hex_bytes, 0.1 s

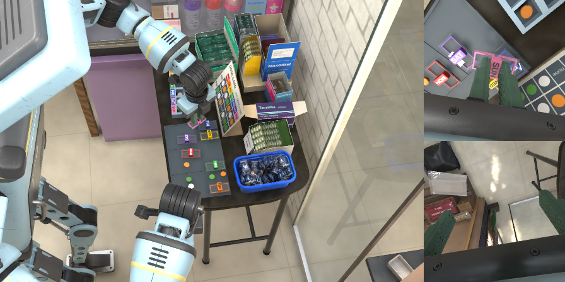R -41 1117 414, 0 100 0, -6 0 100, 110. L -17 1301 882, 1 100 0, 75 0 66, 12. Base. Camera 2066, 2 85 52, 100 -2 0

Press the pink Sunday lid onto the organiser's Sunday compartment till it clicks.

8008008008008008000008D681380A7FB7FB976ECF800800800
